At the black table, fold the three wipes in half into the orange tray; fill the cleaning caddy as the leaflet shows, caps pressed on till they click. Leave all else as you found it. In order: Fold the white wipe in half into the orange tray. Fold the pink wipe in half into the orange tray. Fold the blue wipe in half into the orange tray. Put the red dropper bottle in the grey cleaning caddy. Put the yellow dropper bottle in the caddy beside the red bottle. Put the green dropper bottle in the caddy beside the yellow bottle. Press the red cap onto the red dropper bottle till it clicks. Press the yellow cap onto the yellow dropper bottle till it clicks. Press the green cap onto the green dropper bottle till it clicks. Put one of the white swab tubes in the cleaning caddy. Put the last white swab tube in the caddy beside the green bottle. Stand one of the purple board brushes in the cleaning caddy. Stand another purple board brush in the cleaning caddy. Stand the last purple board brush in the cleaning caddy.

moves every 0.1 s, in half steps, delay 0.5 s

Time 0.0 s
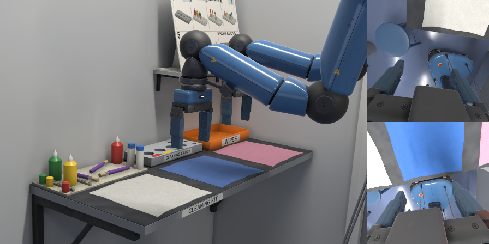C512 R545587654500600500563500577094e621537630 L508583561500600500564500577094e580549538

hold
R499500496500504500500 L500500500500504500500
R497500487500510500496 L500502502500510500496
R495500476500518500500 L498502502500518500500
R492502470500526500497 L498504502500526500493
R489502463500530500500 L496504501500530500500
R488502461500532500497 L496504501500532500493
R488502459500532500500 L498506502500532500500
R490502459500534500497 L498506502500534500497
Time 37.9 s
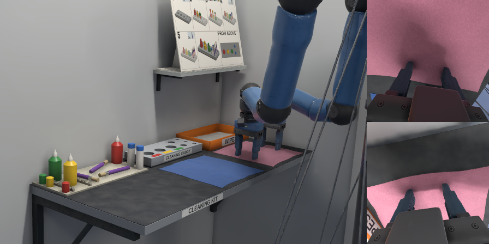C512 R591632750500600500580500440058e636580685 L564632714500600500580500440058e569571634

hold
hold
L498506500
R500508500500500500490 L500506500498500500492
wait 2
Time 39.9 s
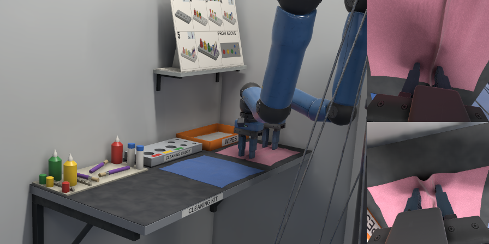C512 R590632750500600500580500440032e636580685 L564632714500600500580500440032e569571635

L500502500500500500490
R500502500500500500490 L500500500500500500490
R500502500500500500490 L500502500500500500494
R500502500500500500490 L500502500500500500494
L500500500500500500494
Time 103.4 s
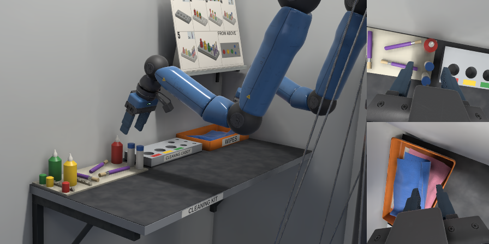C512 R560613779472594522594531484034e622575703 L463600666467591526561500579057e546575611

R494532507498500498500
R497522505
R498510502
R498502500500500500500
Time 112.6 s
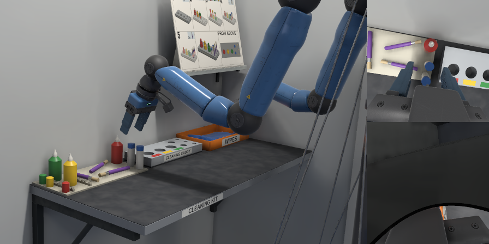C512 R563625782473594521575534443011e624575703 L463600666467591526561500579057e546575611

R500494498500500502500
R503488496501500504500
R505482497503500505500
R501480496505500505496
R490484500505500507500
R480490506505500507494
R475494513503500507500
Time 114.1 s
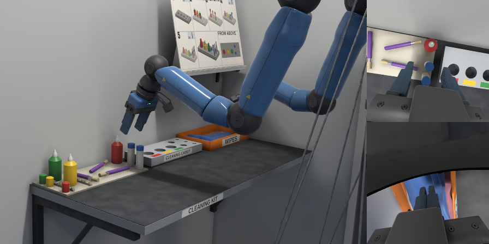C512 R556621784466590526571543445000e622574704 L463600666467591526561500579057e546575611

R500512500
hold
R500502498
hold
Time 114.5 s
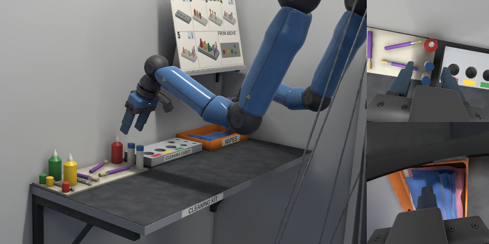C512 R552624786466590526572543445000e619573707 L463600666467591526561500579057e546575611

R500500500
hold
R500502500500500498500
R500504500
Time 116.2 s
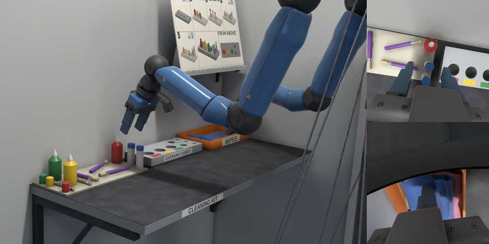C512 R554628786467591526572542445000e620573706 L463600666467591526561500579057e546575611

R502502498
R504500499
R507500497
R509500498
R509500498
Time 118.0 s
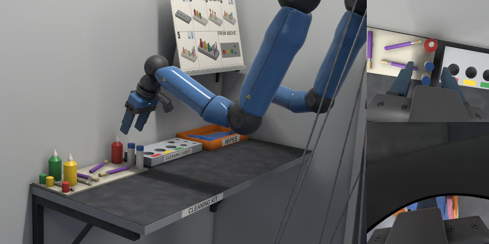C512 R557628785467591526572542445000e623575704 L463600666467591526561500579057e546575611

hold
hold
R498484500502500502500
R492470498503500507500
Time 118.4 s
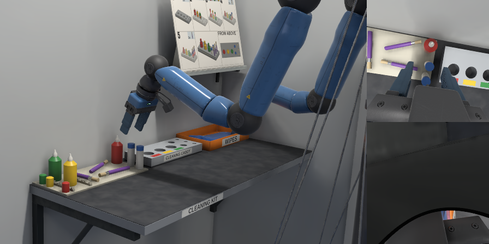C512 R559628785467591526572542445000e624575703 L463600666467591526561500579057e546575611

R476466489506500509500
R457466479508500510500
R443472472507500508500
R436482466505500507500
R432488463507500508500
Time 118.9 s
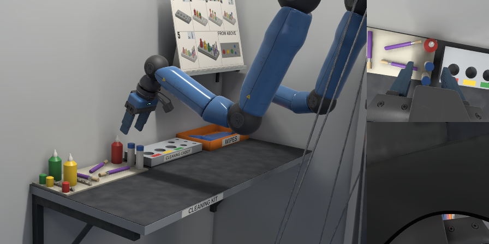C512 R559626785465590527571544445000e624575703 L463600666467591526561500579057e546575611

R432492463507500508500
R434496464503498507500
R435498462503498505500
R435498462
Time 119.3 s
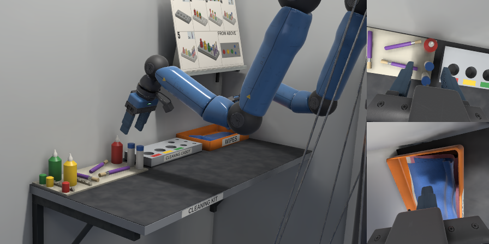C512 R548619780460586531568551447000e622576700 L463600666467591526561500579057e546575611

R436498462
R440502463500500502500
R444502466
R457502472
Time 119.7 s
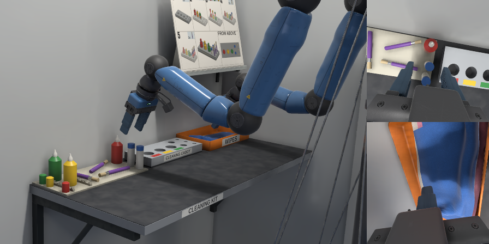C512 R533618771456583534566556450000e618575698 L463600666467591526561500579057e546575611

R470502479502500502500
R484502488
R495500497500500500500
hold
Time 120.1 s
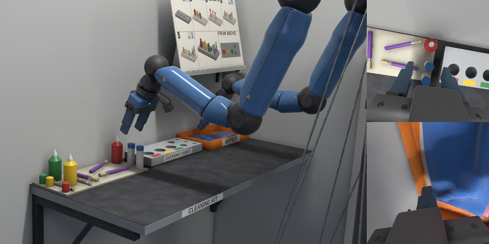C512 R519618763455582534565557450000e611573698 L463600666467591526561500579057e546575611

R502498500
R502500500
R502504500
R502508498
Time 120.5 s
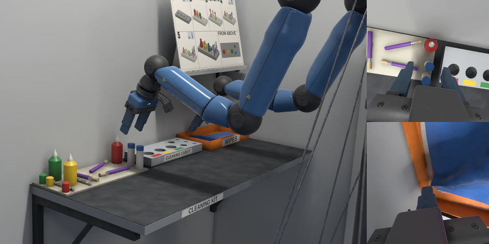C512 R513619759454582535565558450000e609572697 L463600666467591526561500579057e546575611

R504512499
R504512501
R504510501
R506510501
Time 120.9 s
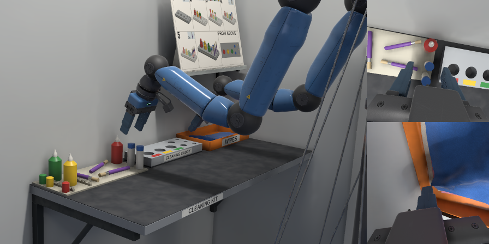C512 R514619759454582535565558450000e609572697 L463600666467591526561500579057e546575611

R505510503
R505510503
R505508505
R505510505
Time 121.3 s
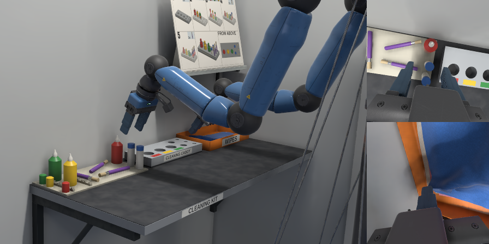C512 R514622760454582535565558450000e609573697 L463600666467591526561500579057e546575611

R505508505
R507508506
R507508506
R505506507
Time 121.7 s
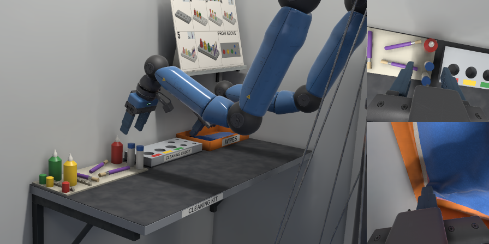C512 R516624760454582535565558450000e610573697 L463600666467591526561500579057e546575611

R503504505
hold
hold
hold
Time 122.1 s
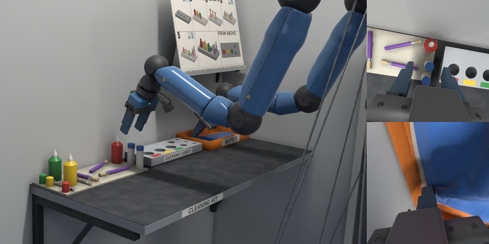C512 R517626762454582535565558450000e611573697 L463600666467591526561500579057e546575611

R503484496
R507468495502500500510
R521460490504494499507
R536456485508486493509
R552460484508482491500
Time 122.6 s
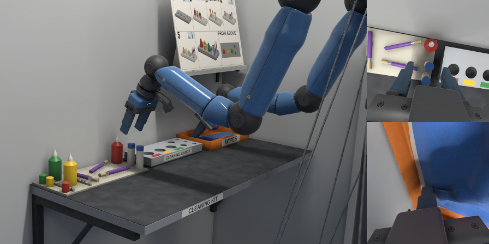C512 R517627762454582535565558450000e611573698 L463600666467591526561500579057e546575611

R562466487508482489500
R568474486508482489506
R572480487508480489514
R572486487509478488500
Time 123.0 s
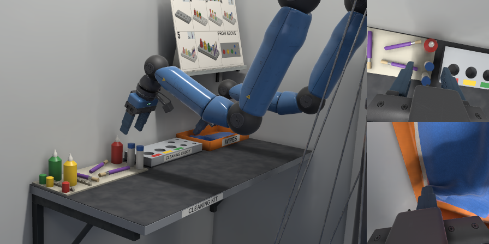C512 R521620760454581535567558454005e615575695 L463601666467591526561500579057e546575611

R571490484509476488506
R567494483509474486500
R565496483509474486506
R563498483509474486500
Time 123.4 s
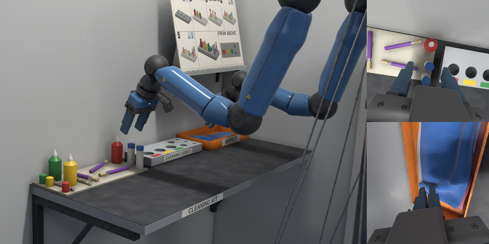C512 R535613757455582534577555468018e626579689 L463600666467591526561500579057e546575611

R563498483508474483506
R563498485508474483500
R561498484508472483506
R559498484510472484500
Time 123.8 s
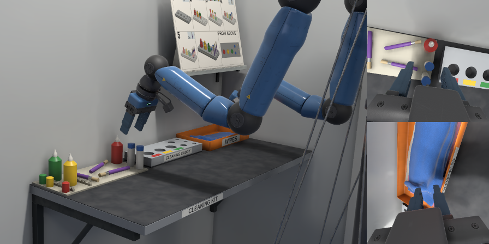C512 R550611754457584532586549487030e635580683 L463600666467591526561500579057e546575611

R559498484509474486505
R555500483507476485500
R548500486507478487503
R537500489504482489500
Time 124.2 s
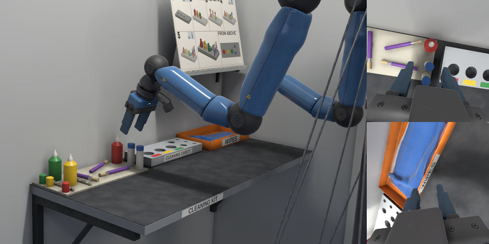C512 R564610750461587529592538509042e642581677 L463600666467591526561500579057e546575611

R526500491504486491500
R513500497
hold
hold
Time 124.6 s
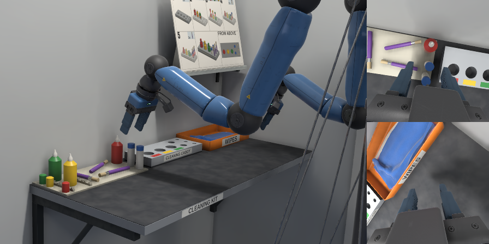C512 R577610746465590527592526530050e647580671 L463600666467591526561500579057e546575611

R494500509498506502497
R487500522495512505492
R479500532492520507500
R473502541490526508485
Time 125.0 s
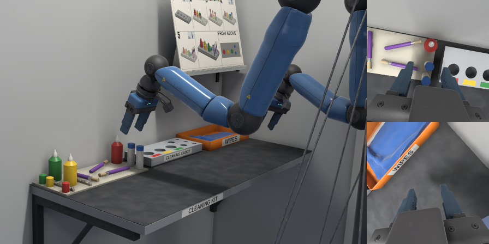C512 R582610745468591527590521538050e648580669 L463600666467591526561500579057e546575611

R470504547490528510500
R467504548489530512493
R467504548489530512500
R467504550489530512494
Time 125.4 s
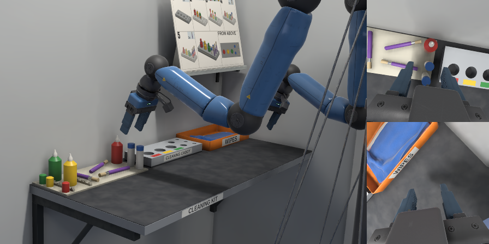C512 R580610748467591527592524531050e645580673 L463600666467591526561500579057e546575611

R467506548489530512500
R468508546489530512493
R467508548490532510500
R467508550490532510494
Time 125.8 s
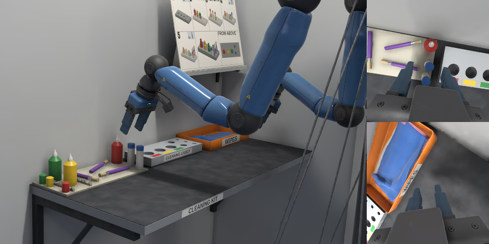C512 R573611758466590526594533508028e637580682 L463600666467591526561500579057e546575611

R465512550489530512500
R465516550489530512492
R468522544490530510500
R471526539490530510500
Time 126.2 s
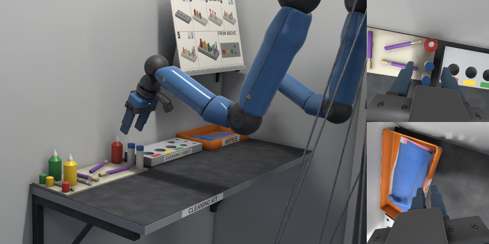C512 R565613769464589527589541483015e631579692 L463600666467591526561500579057e546575611

R475534530492520507500
R481540521495510503500
R487538512498504500500
R492530507
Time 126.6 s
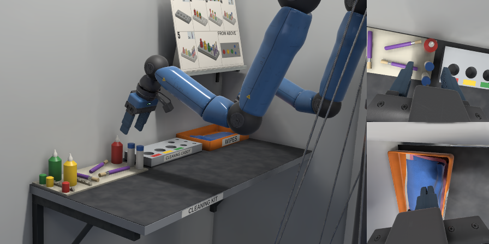C512 R557616781463589528579546458000e624576701 L463600666467591526561500579057e546575611

R498516502
R500504500500500500500
hold
hold
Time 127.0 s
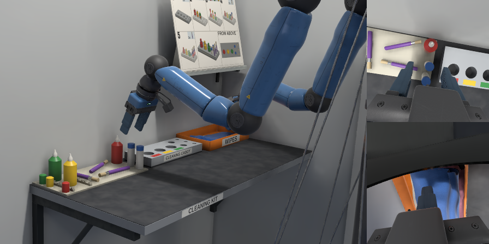C512 R552624787464589527570546446000e620573706 L463600666467591526561500579057e546575611

R500500500
R500504500
R500504500
R500504498
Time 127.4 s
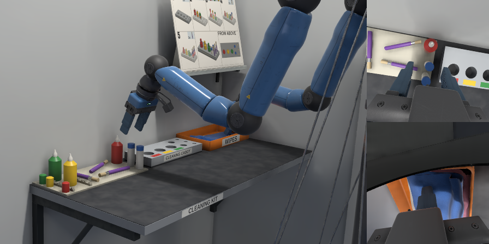C512 R552628787464589527571545446000e620573707 L463600666467591526561500579057e546575611

hold
hold
hold
R500502502
R500504502
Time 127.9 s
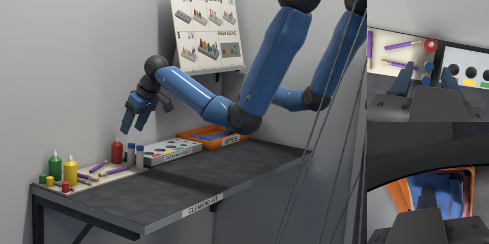C512 R551628788464589527571545446000e620573707 L463600666467591526561500579057e546575611

R498504502
R495504503
R493504503
R493504503
R494504501
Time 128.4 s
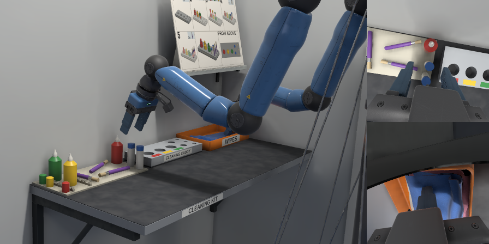C512 R551629788464589528571545446000e620573707 L463600666467591526561500579057e546575611

R494504501
R492504500
R492504500
R493504503
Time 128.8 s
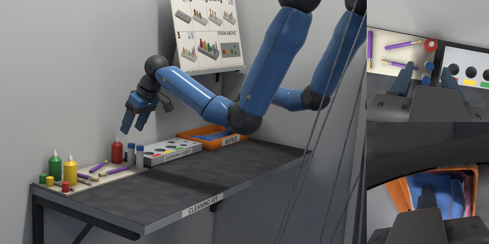C512 R551629788464589528571545446000e619573708 L463600666467591526561500579057e546575611

R493504503
R496504501500500500500
hold
hold
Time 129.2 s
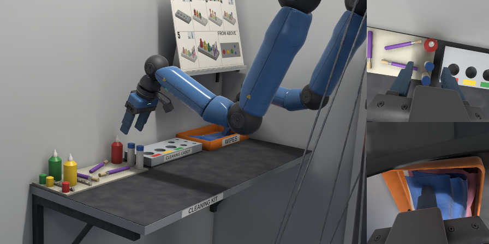C512 R549629788464589528571545446000e618572708 L463600666467591526561500579057e546575611

R503488496
R505474495502498500510
R513460488504494501507
R521454478506488499509
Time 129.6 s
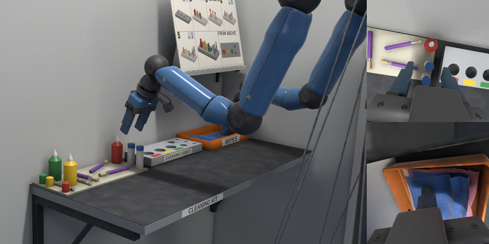C512 R548629789464589528571546446000e617572709 L463600666467591526561500579057e546575611

R532456464507482495500
R541462453510478492509
R546470448510476492500
R546478446510474492516
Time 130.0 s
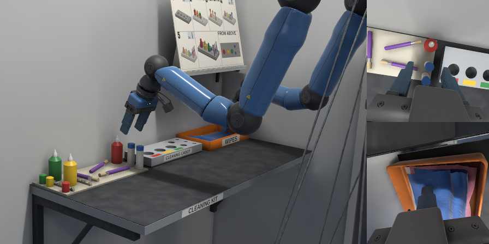C512 R549623787463589528572546448000e619573707 L462601666467591526561500579057e546575611

R544484448510474492500
R542488447510472490507
R539492449509472488500
R537494451509472488507
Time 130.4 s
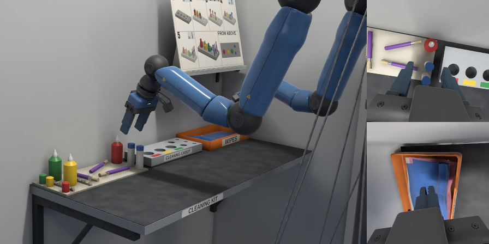C512 R558615778463588529581546464013e626577697 L463600666467591526561500579057e546575611

R535496452508472489500
R535496450508472489507
R535496452511472488500
R532496454511472488506
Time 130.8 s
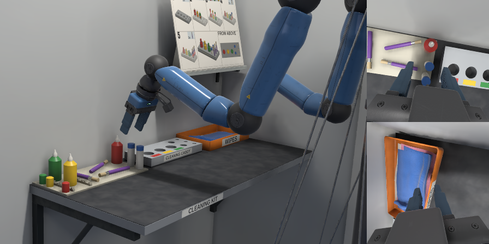C512 R567612766464589528590541485027e634580687 L463600666467591526561500579057e546575611

R530498455508474489500
R527500461508478491503
R519500469506482493500
R513500478504486493500
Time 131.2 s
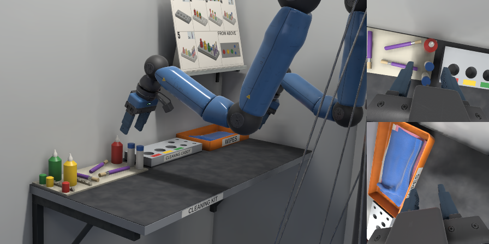C512 R575611755465590527594534508041e641581677 L463600666467591526561500579057e546575611

R506500489503492496500
R503500496
hold
hold
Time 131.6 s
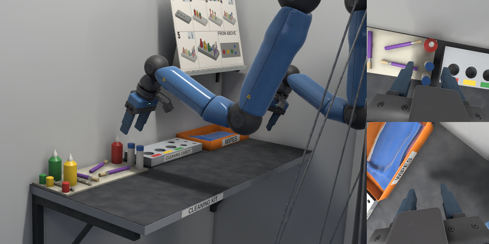C512 R581610746467590527593526527050e647580670 L463600666467591526561500579057e546575611

L493502505
L488506510
L483512515
L477514520500500500497
L475518521500500500497
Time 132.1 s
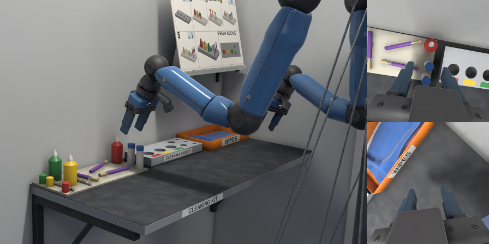C512 R582610745467591527592524530050e648580668 L463600666467591526561500579057e546575611

L475524521
L475528519502500502500
L478530516
L483532515
